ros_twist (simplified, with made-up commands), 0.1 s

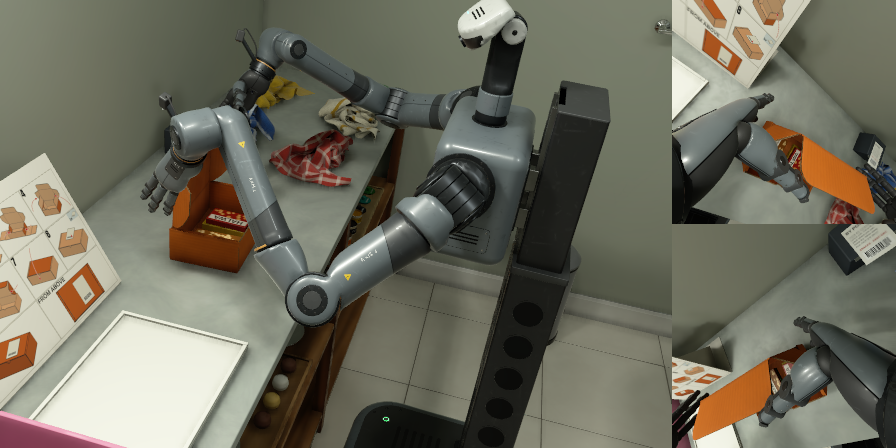R 636 -94 1042, -8 91 -41, 57 -29 -76, 96, tips 17 -13 122, 33 142 97, 6 153 101, -21 135 106. L 609 170 1045, 9 -91 -40, -52 -38 76, 96, tips 17 13 122, 33 -143 96, 6 -153 101, -21 -136 105. Base. Camera 6 1368 1723, 20 -84 -51, -95 -29 11

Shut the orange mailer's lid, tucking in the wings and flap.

right_twist: {linear: {x: 0.007, y: 0.156, z: 0.003}, angular: {x: -0.02, y: 0.06, z: -0.87}}
right_gripper: {position: 0.096}
right_thumb: {thumb_x: 0.000, thumb_y: 0.000, thumb_z: 0.000}
right_index: {index_x: 0.000, index_y: 0.000, index_z: 0.000}
right_middle: {middle_x: 0.000, middle_y: 0.000, middle_z: 0.000}
right_ring: {ring_x: 0.000, ring_y: 0.000, ring_z: 0.000}
left_twist: {linear: {x: 0.034, y: -0.149, z: 0.006}, angular: {x: -0.01, y: 0.10, z: 0.87}}
left_gripper: {position: 0.096}
left_thumb: {thumb_x: 0.000, thumb_y: 0.000, thumb_z: 0.000}
left_index: {index_x: 0.000, index_y: 0.000, index_z: 0.000}
left_middle: {middle_x: 0.000, middle_y: 0.000, middle_z: 0.000}
left_ring: {ring_x: 0.000, ring_y: 0.000, ring_z: 0.000}
cmd_vel: {linear: {x: 0.000, y: 0.000}, angular: {z: 0.00}}
